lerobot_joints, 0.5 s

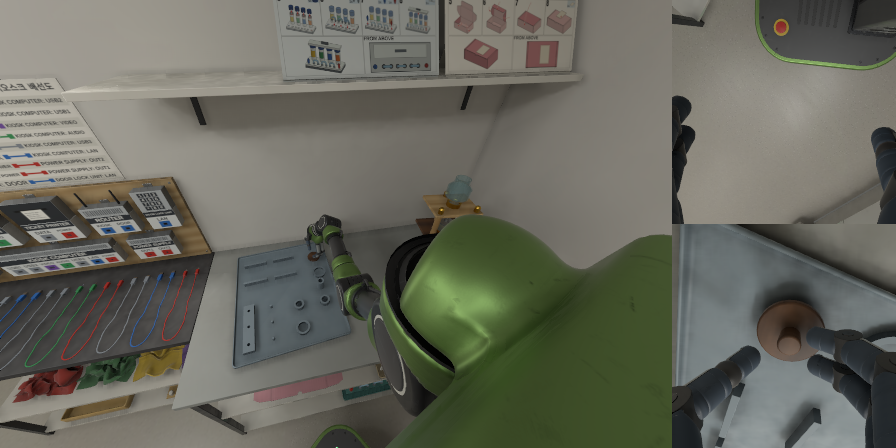R joints 33 35 56 32 -54 143, 672 -521 812, 12 11 -99, -99 7 -12, 34, tips 0 -26 145, 12 24 146, -12 24 146. L joints -1 -55 130 0 -108 0, 74 220 743, 12 0 -99, -99 0 -12, 126, tips 0 75 145, 12 -74 147, -12 -74 147. Torso joints 602. Base. Head -47 41. Camera 90 -63 1617, 52 -55 -65, -73 -68 0
{"right_j1.pos": 33.0, "right_j2.pos": 34.8, "right_j3.pos": 56.0, "right_j4.pos": 32.1, "right_j5.pos": -54.4, "right_j6.pos": 143.1, "right_grip.pos": 27, "right_thumb_x.pos": 0.0, "right_thumb_y.pos": -26.2, "right_thumb_z.pos": 145.2, "right_index_x.pos": 11.5, "right_index_y.pos": 24.5, "right_index_z.pos": 146.2, "right_middle_x.pos": -11.5, "right_middle_y.pos": 24.4, "right_middle_z.pos": 146.2, "left_j1.pos": -0.6, "left_j2.pos": -54.9, "left_j3.pos": 129.9, "left_j4.pos": 0.2, "left_j5.pos": -107.8, "left_j6.pos": 0.5, "left_grip.pos": 100, "left_thumb_x.pos": 0.0, "left_thumb_y.pos": 75.2, "left_thumb_z.pos": 145.4, "left_index_x.pos": 11.5, "left_index_y.pos": -74.1, "left_index_z.pos": 146.5, "left_middle_x.pos": -11.5, "left_middle_y.pos": -74.1, "left_middle_z.pos": 146.5, "t1.pos": 602.2, "forward.pos": 0.0, "left.pos": 0.0, "turn_left.pos": 0.0, "pan.pos": -46.8, "tilt.pos": 40.7}

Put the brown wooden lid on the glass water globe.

{"right_j1.pos": 32.9, "right_j2.pos": 35.1, "right_j3.pos": 53.3, "right_j4.pos": 33.1, "right_j5.pos": -52.2, "right_j6.pos": 141.4, "right_grip.pos": 26, "right_thumb_x.pos": 0.0, "right_thumb_y.pos": -24.3, "right_thumb_z.pos": 145.2, "right_index_x.pos": 11.5, "right_index_y.pos": 23.1, "right_index_z.pos": 146.2, "right_middle_x.pos": -11.5, "right_middle_y.pos": 23.0, "right_middle_z.pos": 146.3, "left_j1.pos": -0.7, "left_j2.pos": -54.9, "left_j3.pos": 129.9, "left_j4.pos": 0.2, "left_j5.pos": -107.8, "left_j6.pos": 0.6, "left_grip.pos": 100, "left_thumb_x.pos": 0.0, "left_thumb_y.pos": 75.2, "left_thumb_z.pos": 145.4, "left_index_x.pos": 11.5, "left_index_y.pos": -74.1, "left_index_z.pos": 146.5, "left_middle_x.pos": -11.5, "left_middle_y.pos": -74.1, "left_middle_z.pos": 146.5, "t1.pos": 602.2, "forward.pos": -0.1, "left.pos": 0.2, "turn_left.pos": 0.0, "pan.pos": -46.7, "tilt.pos": 40.7}
